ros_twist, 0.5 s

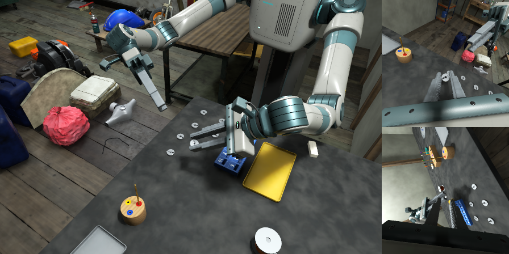R 811 20 171, 19 88 -42, -45 -30 -84, 26. L 819 162 124, 28 -72 -63, -71 -60 37, 24. Camera 1188 466 636, -55 -48 -69, -67 74 2

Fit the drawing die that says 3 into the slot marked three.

right_twist: {linear: {x: -0.028, y: 0.091, z: -0.031}, angular: {x: -0.08, y: -0.12, z: 0.15}}
right_gripper: {position: 0.026}
left_twist: {linear: {x: -0.061, y: -0.048, z: 0.039}, angular: {x: -0.19, y: 0.08, z: -0.20}}
left_gripper: {position: 0.021}
